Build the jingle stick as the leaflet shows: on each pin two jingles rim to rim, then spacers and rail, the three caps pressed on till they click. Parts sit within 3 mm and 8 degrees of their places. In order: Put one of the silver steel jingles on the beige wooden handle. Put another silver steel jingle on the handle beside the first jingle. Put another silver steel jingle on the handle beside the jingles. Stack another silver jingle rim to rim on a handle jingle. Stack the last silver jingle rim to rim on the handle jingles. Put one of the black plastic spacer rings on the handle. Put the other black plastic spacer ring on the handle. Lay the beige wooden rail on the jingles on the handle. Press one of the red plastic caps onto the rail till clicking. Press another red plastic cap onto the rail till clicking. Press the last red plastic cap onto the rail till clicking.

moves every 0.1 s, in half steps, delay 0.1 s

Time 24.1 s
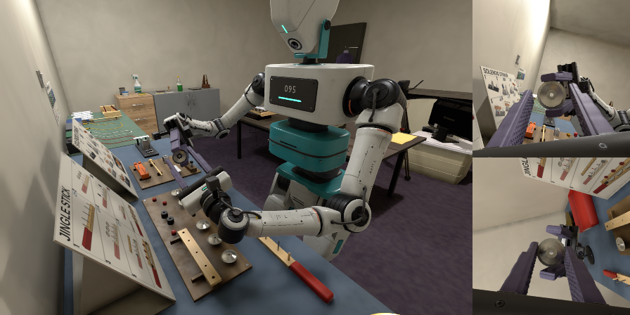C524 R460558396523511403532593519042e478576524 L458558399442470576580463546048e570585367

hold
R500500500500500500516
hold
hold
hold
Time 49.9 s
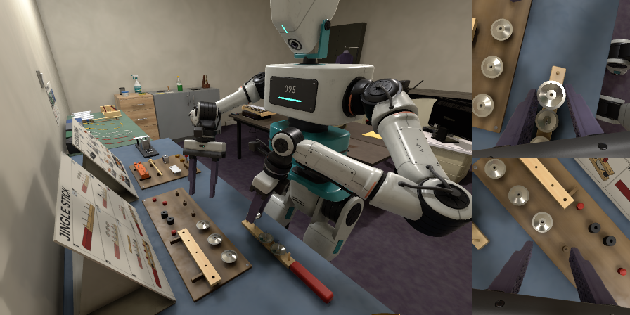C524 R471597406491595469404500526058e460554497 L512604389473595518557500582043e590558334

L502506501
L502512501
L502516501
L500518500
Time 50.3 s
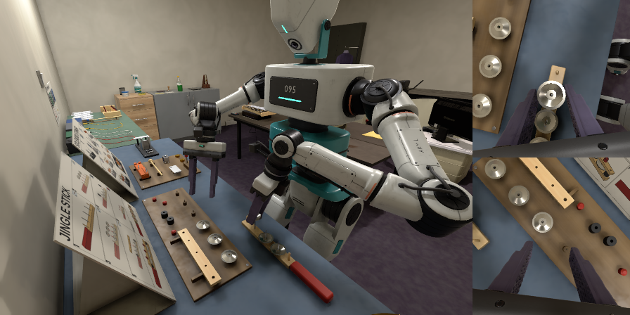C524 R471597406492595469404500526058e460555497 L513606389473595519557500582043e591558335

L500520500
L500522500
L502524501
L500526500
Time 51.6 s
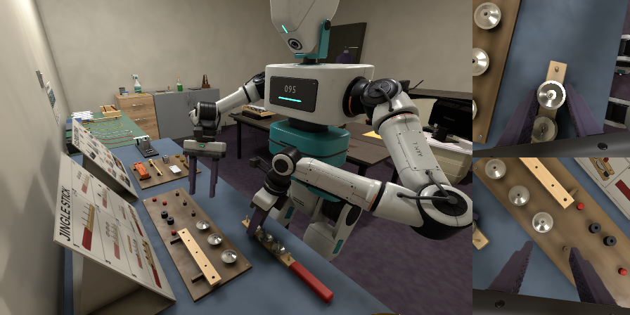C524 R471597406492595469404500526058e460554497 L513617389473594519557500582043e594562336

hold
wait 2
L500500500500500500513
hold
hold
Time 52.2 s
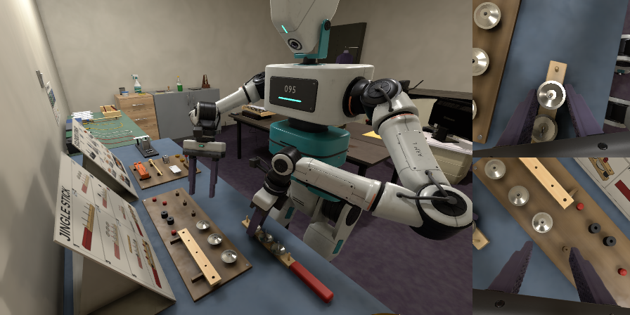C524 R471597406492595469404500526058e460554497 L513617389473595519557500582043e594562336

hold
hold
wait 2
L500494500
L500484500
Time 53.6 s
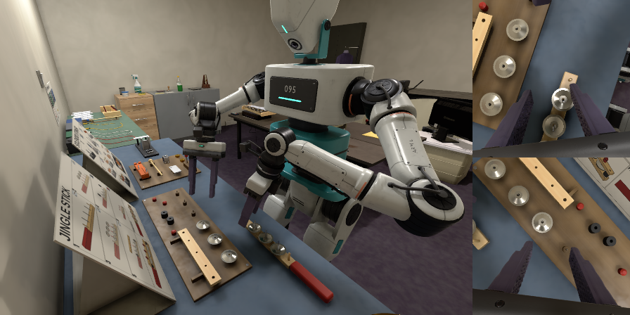C524 R471597406492595469404500526058e460554497 L505604386472595515546500589059e585559336

L436508474500464500500
L436508474500464500500
L442508476497468501500
L448506477497472501500
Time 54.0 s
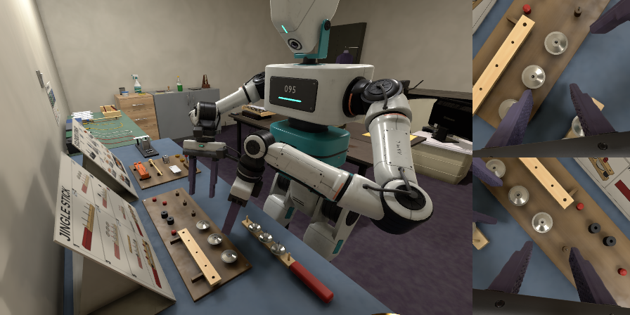C524 R471597406492595469404500526058e460554497 L491606380470595507521499598059e575561339

L461504483500478500500
L476504489500486500500
L489502495499494502500
L497500498499498502500
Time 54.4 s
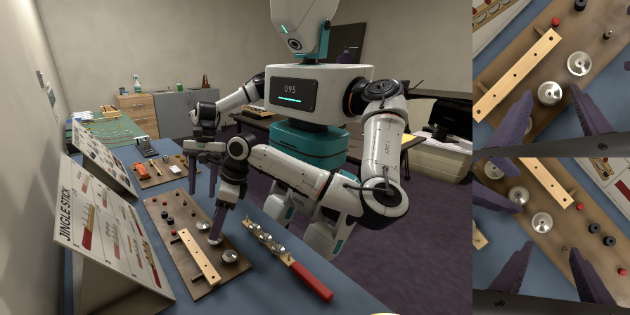C524 R471597406492595469404500526058e460554497 L483607377470595502505500600059e568561342

hold
hold
L503510499
L504518498
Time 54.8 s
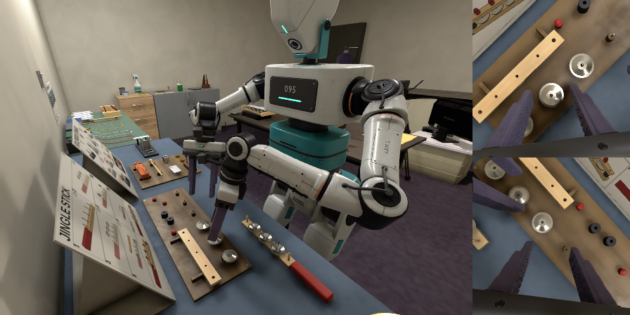C524 R471597406492595469404500526058e460554497 L482607376469595501504500600059e568561343

L504526498
L503530499
L503528499
L501520498
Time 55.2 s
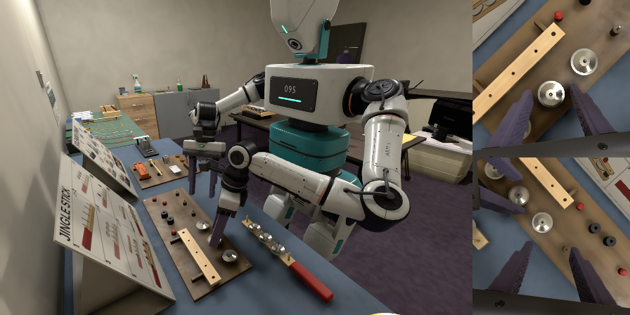C524 R471597406492595469404500526058e460554497 L483613376469595501504500600059e570563343

hold
L500502500
L500500500500500500474
hold
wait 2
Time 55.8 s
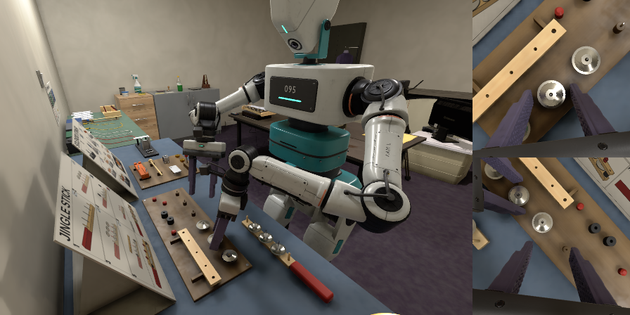C524 R471597406492595469404500526058e460554497 L483615376469595501504500600059e571564343

hold
hold
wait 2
L500492500
L500480500
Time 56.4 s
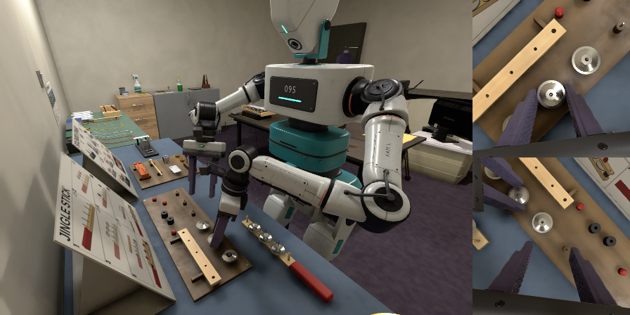C524 R471597406492595469404500526058e460554497 L483615376469595501504500600044e571564343

L500464500
R501502498 L504454501500502500500
R502510487 L523458501500508500500
R503520471 L542470502500514500500
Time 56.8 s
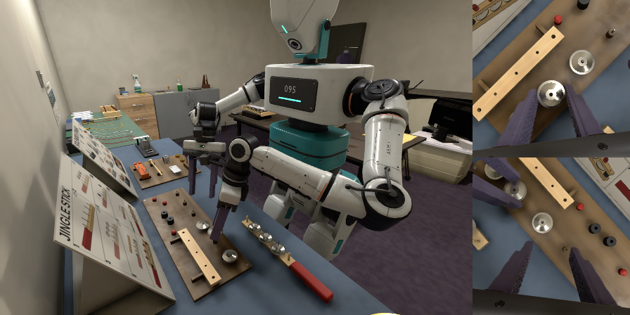C524 R471597406492595469404500526058e460554497 L484607376469595501505500600044e570561342

R507534450 L565484503501520498500
R509544436 L583498505501526498500
R508536445 L593504505501530498500
R504522465 L595506506501530498500
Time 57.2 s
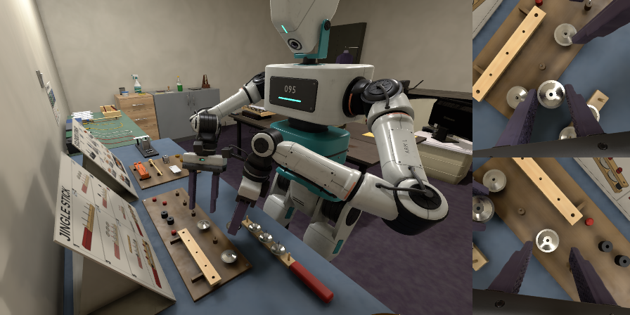C524 R473605394492595470404500526058e462557488 L500604377469595506522500598044e581559337

R501510484 L588504506501528498500
R502504494 L574504504501524498500
L553504504501516498500
L532502502500510500500
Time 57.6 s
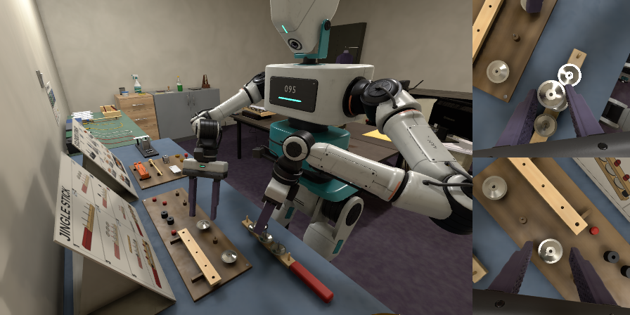C524 R473607391492595469404500526058e464558484 L517605378471595512540500592044e599555333

hold
L503500499
hold
hold
R499508502 L500504500
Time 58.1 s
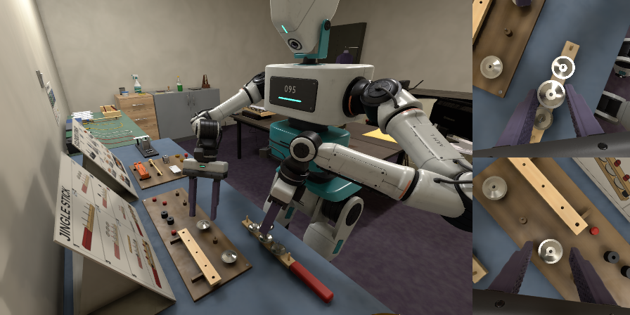C524 R473607391492595469404500526058e464558484 L520605378472595513543500590044e603553332

R499516502 L500510500
R499528502 L500516500
R500534500 L500520500
R500528500 L500522500
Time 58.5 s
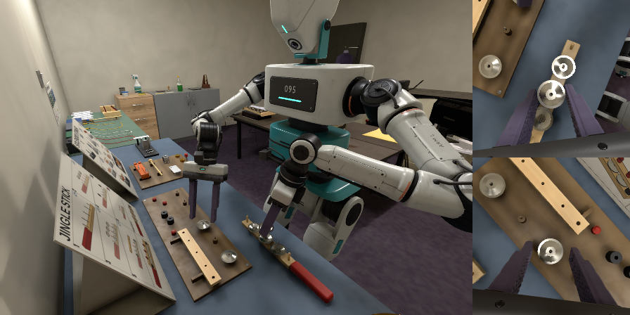C524 R473610391492595469404500526058e464559485 L520607378472595513543500591044e604554332

R500516500500500500475 L500522500
R500508500 L502522501
R500504500 L502524501
L500520500
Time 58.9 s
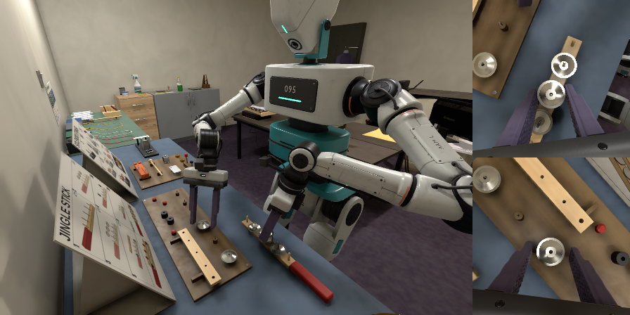C524 R473615391492595469404500526058e465561485 L520612378472595513543500590044e605556333

L498514499
hold
hold
hold
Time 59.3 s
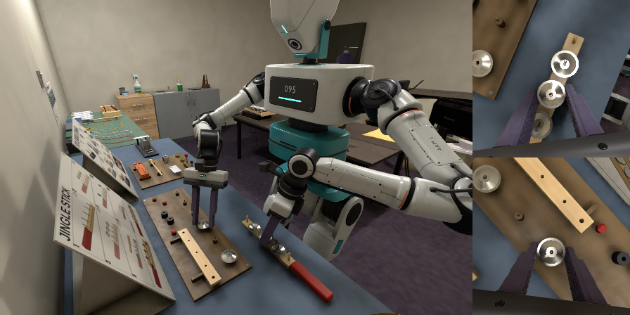C524 R473615391492595469404500526044e465561485 L520615378472595513542500591044e605557334

hold
hold
R500490500 L502500501500500500512
R500478500 L500498500
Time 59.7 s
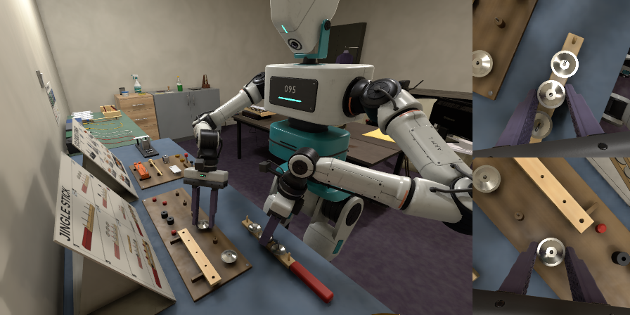C524 R473615391492595469404500526044e465561485 L520615378472595513543500591044e605557334

R503462499 L500490500
R510452499500498500500 L500478500
R528456497500494500500 L499462497
R551470496500488500500 L498450492500498500500
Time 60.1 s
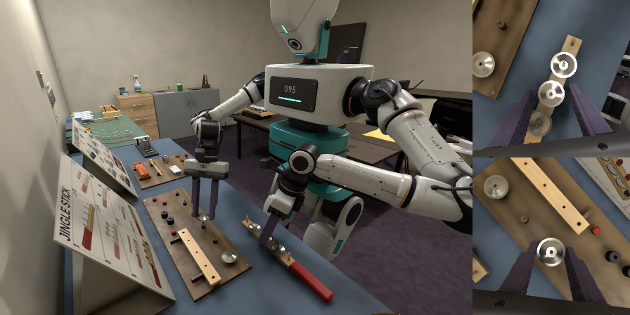C524 R474606391492595469403500525044e464558484 L520612378472595513543500590056e605556333

R575486492500482500500 L499452476500490500500
R592498492500480500500 L499462458500482500500
R602504491500478500500 L500474440499474497503
R602504491501476498500 L498482427499468497500
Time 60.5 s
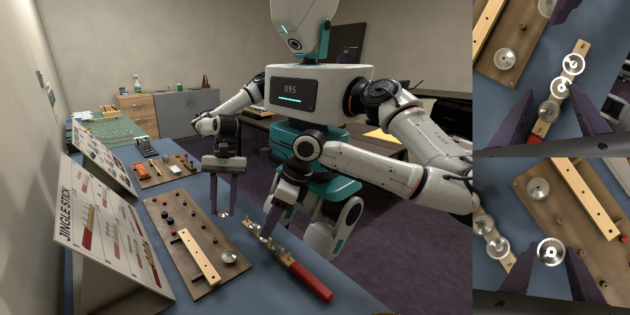C524 R492604390496595468401500512044e466558479 L520602371471595510534500594056e606552332

R594504493501478498500 L500486421500464500500
R581502494501482498500 L500486421500464500500
R558502496500488500500 L500486425500468500500
R536502497500492500500 L500488435498472499500
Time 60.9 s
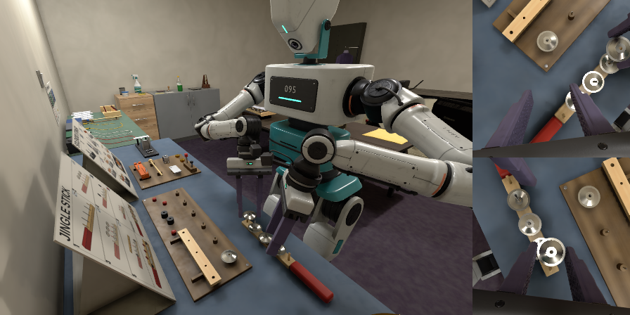C524 R511604388501595468400500497044e470560471 L520599354470595503508500600059e611547331

R517502499 L500492454498480499500
R506500499 L499494473500488500500
L499498487500494500500
hold
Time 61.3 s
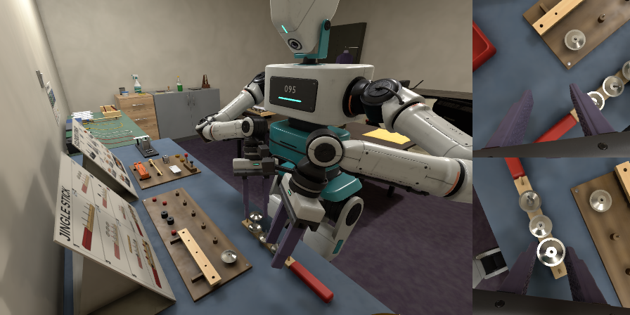C524 R514605388501595468400500495044e472560469 L520597346470595499495499600059e612545330

L500500500
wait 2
R499504502
R499510502
R499516502
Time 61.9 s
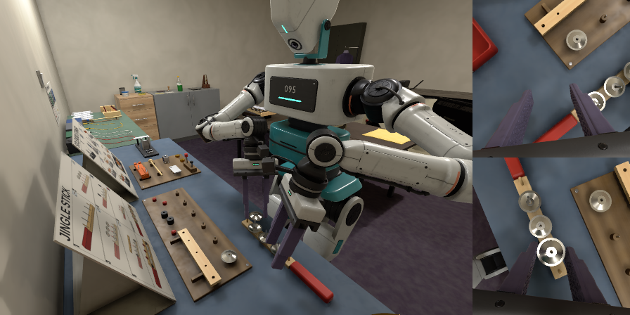C524 R514605388501595468400500495044e472561469 L520597345470595499494500600059e612545330

R496520502
R497522501
R497520501
R499522502
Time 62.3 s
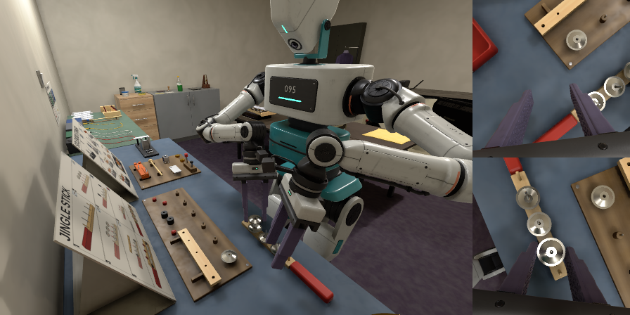C524 R513609388502595468400500495044e472562471 L520597345470595499494500600059e612545330

R500524500
R500522500
R500514500
R500506500
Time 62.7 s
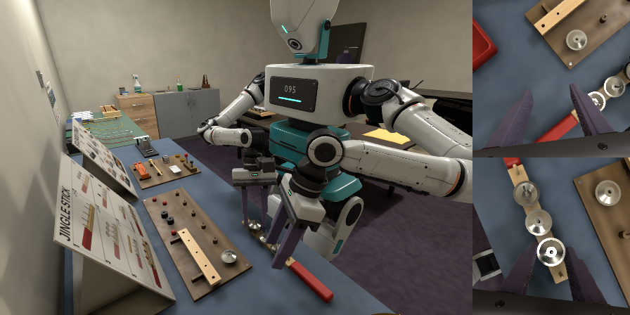C524 R513614388502595468400500495044e473564472 L520597345470595499494500600059e612545330

R500502500
hold
hold
R500500500500500500512
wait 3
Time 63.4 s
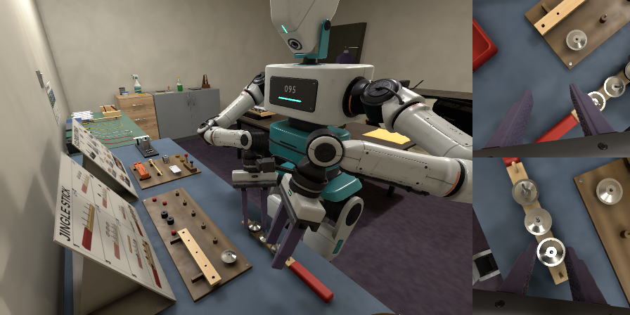C524 R513615388501595468400500495044e473564472 L520597345470595499494500600059e612545330

hold
hold
R500498500 L497500501
R500488500 L489504505
R500476500 L477510513
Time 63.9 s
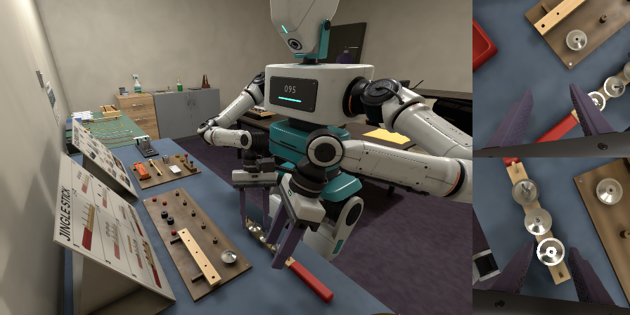C524 R513615389501595468400500495056e473564472 L520597345470595499494500600059e612545330

R497462501 L457516524
R489452502 L441524535
R467456507 L429526541
R443468513500502500479 L427526540
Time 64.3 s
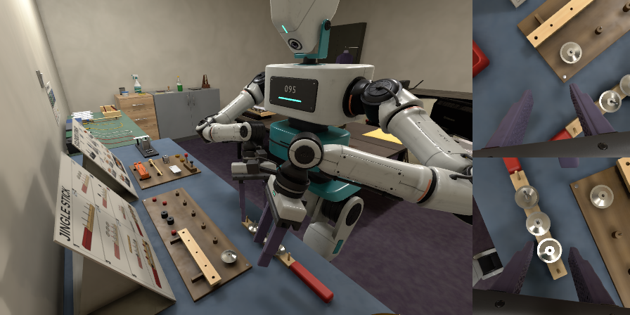C524 R512607389501595468400500495056e471561471 L511601350470596499494499600059e602551331

R421480517 L434524538
R405488520498502499500e472490556 L446520531
R399492522 L462514520499500502500
R398494523500504500500 L477508513
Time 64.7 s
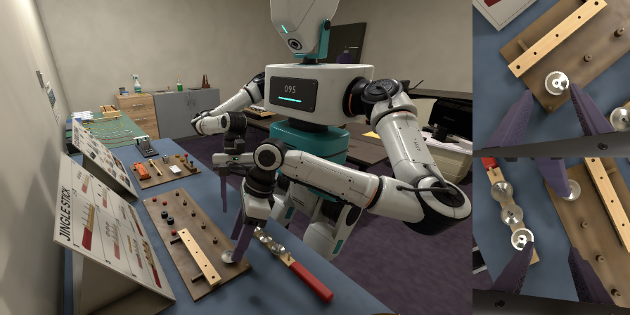C524 R496601392501595468400500496055e465557480 L497606358471596499494500600059e586557335

R399492521 L490504508
R398492523499504502500
R398492523
R399492521
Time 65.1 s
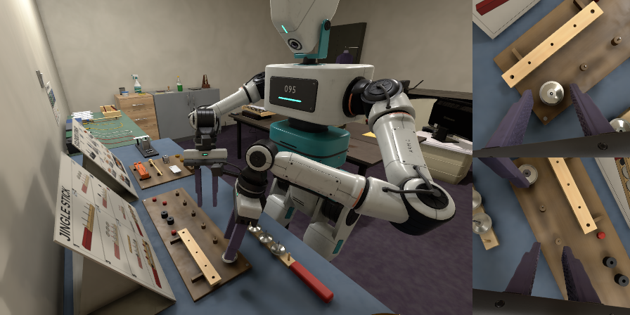C524 R474600397501594467400500499035e460554491 L494607360470595498494500600059e583559336

R399492521500504500500
R399492522
R406492522499504502500
R418492518
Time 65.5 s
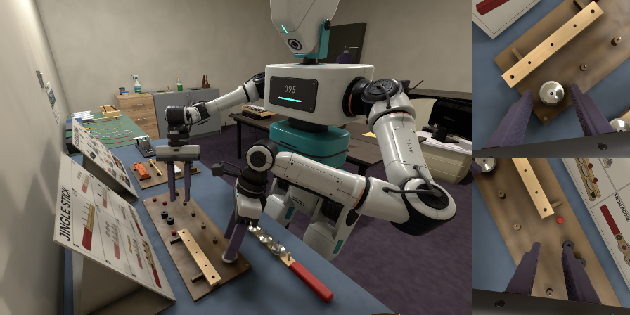C524 R452598402500594467400501501035e458550497 L494607360470595498494500600059e583558336

R441496513
R464498507
R483498503
hold
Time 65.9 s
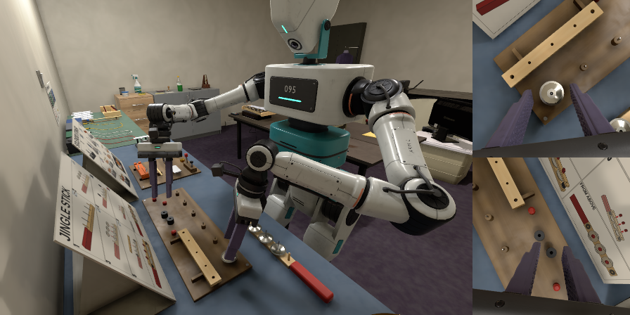C524 R438597405500594466400500502035e457548499 L494607360470595498494500600059e583558336

hold
hold
L500508500
L501516498
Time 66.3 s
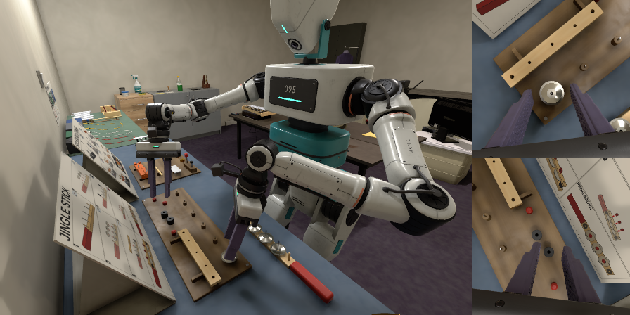C524 R438597405499594466400500502035e457547499 L494607360470595498494500600059e583558336

L501528498
L500534500
L500528500
L500518500
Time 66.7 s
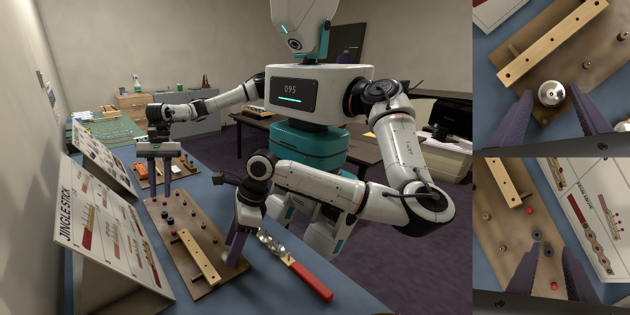C524 R438597405499594466400500502035e457547499 L494613360470595498494500600059e584560337

hold
hold
L500500500
L500500500500500500475
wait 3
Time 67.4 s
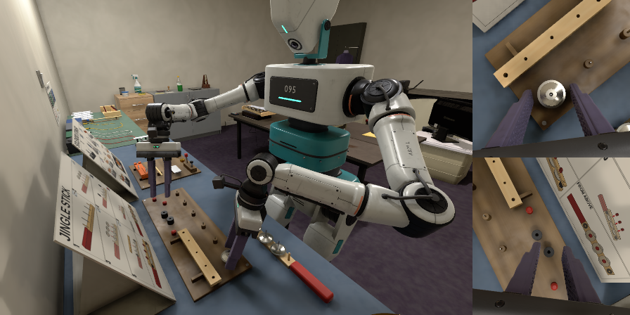C524 R438597405499594466400500502035e457548499 L494615360470595498494500600059e584561337

hold
hold
hold
hold
R500510500 L500490500
